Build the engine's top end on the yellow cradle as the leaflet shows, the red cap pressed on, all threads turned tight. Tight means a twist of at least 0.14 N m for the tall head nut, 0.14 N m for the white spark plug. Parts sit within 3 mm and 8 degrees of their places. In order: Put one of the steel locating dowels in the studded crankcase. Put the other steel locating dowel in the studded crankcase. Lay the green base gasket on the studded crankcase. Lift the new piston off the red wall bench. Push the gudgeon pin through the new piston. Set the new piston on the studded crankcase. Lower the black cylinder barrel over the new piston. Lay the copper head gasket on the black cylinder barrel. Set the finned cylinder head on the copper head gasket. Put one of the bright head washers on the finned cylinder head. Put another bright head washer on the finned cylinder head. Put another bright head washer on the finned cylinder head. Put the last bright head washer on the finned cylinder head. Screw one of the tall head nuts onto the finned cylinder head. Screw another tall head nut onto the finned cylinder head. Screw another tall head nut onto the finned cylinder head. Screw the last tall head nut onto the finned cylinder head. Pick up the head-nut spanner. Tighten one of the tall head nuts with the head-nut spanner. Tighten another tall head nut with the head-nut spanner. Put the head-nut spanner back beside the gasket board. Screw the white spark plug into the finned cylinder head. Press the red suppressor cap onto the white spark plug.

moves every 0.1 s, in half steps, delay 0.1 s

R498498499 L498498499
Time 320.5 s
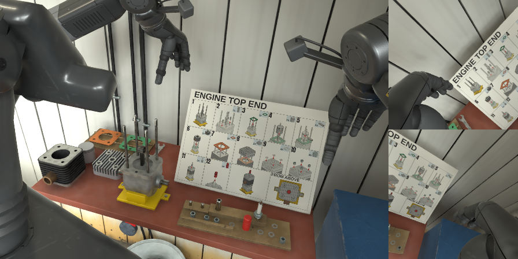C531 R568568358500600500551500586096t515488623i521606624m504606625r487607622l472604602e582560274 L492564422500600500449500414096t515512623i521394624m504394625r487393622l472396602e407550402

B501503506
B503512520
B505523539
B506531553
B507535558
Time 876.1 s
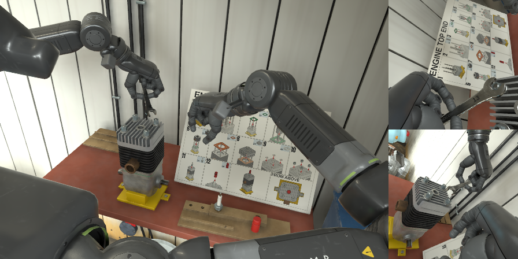C531 R510590395482596519434474570017t515525624i515569625m507543574r490541566l479540559e571571305 L470589435499599517406505465002t520466606i520444608m507455563r490457556l478458551e372558406

L462498469501460502500
L462498469501462502500
L462498471500462500500e484470484
L462498471498462501500
L462498471499460503500
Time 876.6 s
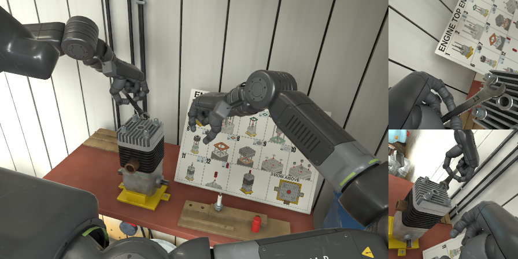C531 R510590395482596519434474570017t515525624i515569625m507543574r490541566l479540559e571572305 L461590427492599515424504435002t520466606i520444608m507455563r490457556l478458551e366551402

L462496471501460502500
L462498469501462502500
L460498470499460503500
L462498471498460501500
L462498471500462500500
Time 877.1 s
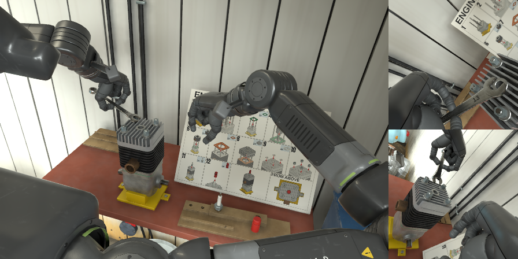C531 R510590395482596519434474570017t515525624i515569625m507543574r490541566l479540559e571572305 L452589420486598512449503414002t520466606i520444608m507455563r490457556l478458551e366546400

L462498471501462502500e506474487
L460498471499460503500e508474487
L462498471499460503500e511476488
L462502471501462502500e509480489
L465500472501464502500e507472483
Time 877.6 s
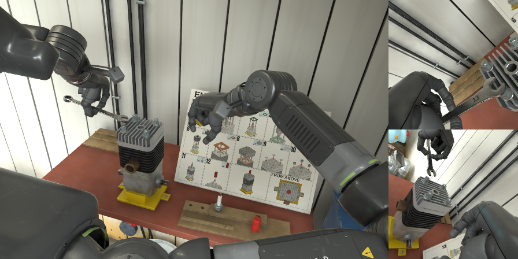C531 R510590395482596519434474570017t515525624i515569625m507543574r490541566l479540559e571571305 L442590413482598506482503402002t520466606i520444608m507455563r490457556l478458551e367540397

L468506475499468503500e507466478
L474510479500474500500
L485514488500484500500
L496516495t500488494i501511493
L500510500
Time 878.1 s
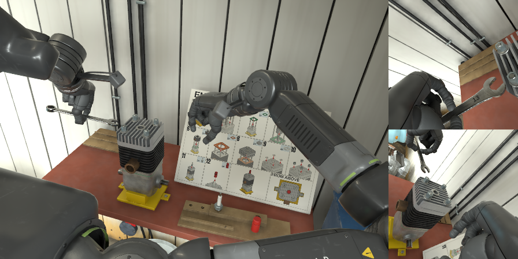C531 R510590395482596519434474570017t515525624i515569625m507543574r490541566l479540559e571571305 L436593408481598502505503400002t520466606i520444608m507455563r490457556l478458551e368535394

hold
L497498499
hold
hold
L499498496499500498500
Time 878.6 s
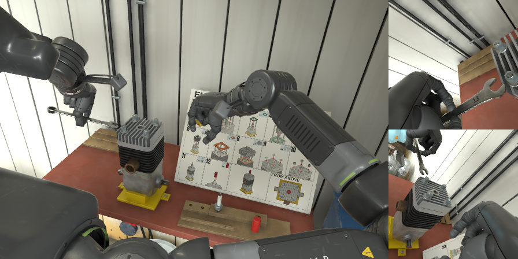C531 R510590395482596519434474570017t515525624i515569625m507543574r490541566l479540559e571571305 L436594408481598502504503400002t519466606i519444608m507455563r490457556l478458551e369535394

L501500496499502496500
L500500494499502496500
L500500494499502496500
hold
L499498496
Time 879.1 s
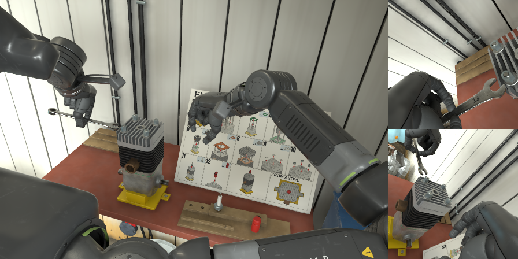C531 R510590395482596519434474570017t515525624i515569625m507543574r490541566l479540559e571571305 L437594407483599501503502400002t519466606i519444608m507455563r490457556l478458551e368536394

hold
hold
L499498498500498500500
L501498496
L501498496500498500500
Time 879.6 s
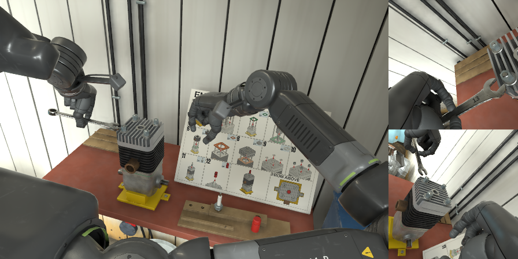C531 R510590395482596519434474570017t515525624i515569625m507543574r490541566l479540559e571571305 L438594406483599501504502400002t519466606i519444608m507455563r490457556l478458551e369536394

L499498498
L501500502
L505500502
L510500503
L511500502
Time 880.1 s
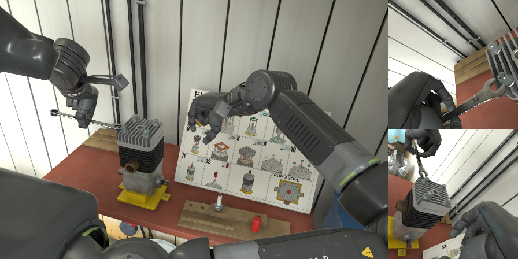C531 R510590395482596519434474570017t515525624i515569625m507543574r490541566l479540559e571571305 L439595407483599501505502400002t519466606i519444608m507455563r490457556l478458551e371536395

L510502503
L510502503
L510502503
L509500501
hold
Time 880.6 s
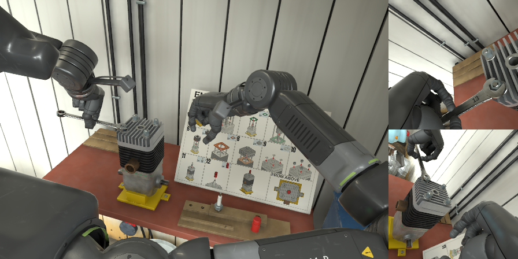C531 R510590395482596519434474570017t515525624i515569625m507543574r490541566l479540559e571571305 L442595408483599501505502400002t519466606i519444608m507455563r490457556l478458551e374536395

hold
hold
L498498507502514499500
L499498515502528499500
L499498522500534500500
L500498523500534500500e465514502
